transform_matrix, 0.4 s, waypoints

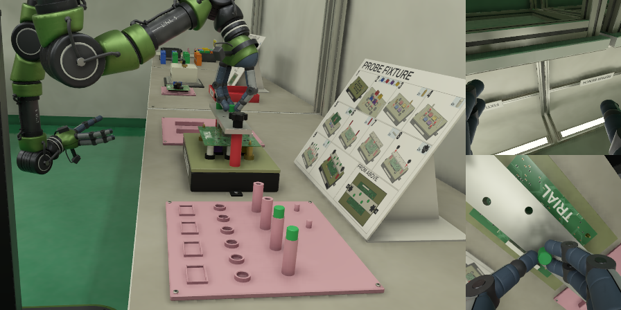R 485 -95 141, -5 2 -100, -77 64 5, 7, tips 0 -14 145, 12 10 147, -12 10 146. L 148 365 -28, 91 27 31, -32 94 13, 126, tips 0 75 145, 12 -74 147, -12 -74 147. Base. Camera 312 -1118 325, 17 95 -28, 99 -16 6
right matrix: -0.638 -0.768 -0.049 0.485 -0.770 0.638 0.017 -0.095 0.019 0.048 -0.999 0.141; gripper: 0.007; thumb: 0.000 -0.014 0.145; index: 0.012 0.010 0.147; middle: -0.012 0.010 0.146
left matrix: 0.249 -0.325 0.912 0.148 0.222 0.936 0.273 0.365 -0.943 0.135 0.305 -0.028; gripper: 0.126; thumb: 0.000 0.075 0.145; index: 0.012 -0.074 0.147; middle: -0.012 -0.074 0.147
base: 0.000 0.000 0.000

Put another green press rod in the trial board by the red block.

right matrix: -0.638 -0.768 -0.049 0.485 -0.770 0.638 0.016 -0.095 0.019 0.049 -0.999 0.142; gripper: 0.014; thumb: 0.000 -0.017 0.145; index: 0.012 0.013 0.147; middle: -0.012 0.015 0.146
left matrix: 0.249 -0.325 0.912 0.148 0.223 0.936 0.272 0.365 -0.942 0.135 0.306 -0.028
base: 0.000 0.000 -0.001
